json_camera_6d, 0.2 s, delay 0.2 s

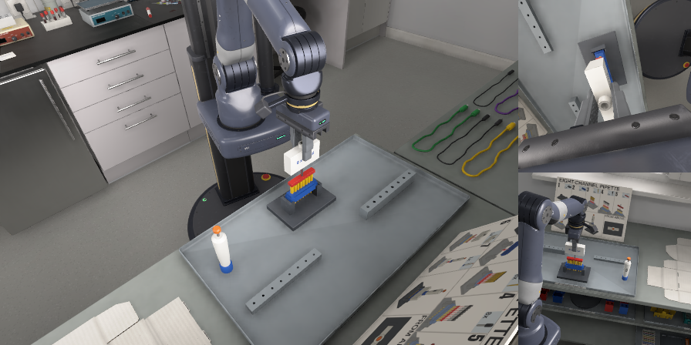R 95 -47 764, 8 73 68, -62 -49 61, 21. Base. Camera 669, -8 -73 -68
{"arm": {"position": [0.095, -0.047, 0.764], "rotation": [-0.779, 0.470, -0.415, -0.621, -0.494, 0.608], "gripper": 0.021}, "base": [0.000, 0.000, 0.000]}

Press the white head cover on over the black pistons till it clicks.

{"arm": {"position": [0.096, -0.032, 0.776], "rotation": [-0.780, 0.469, -0.414, -0.621, -0.494, 0.609], "gripper": 0.012}, "base": [0.000, 0.000, 0.000]}
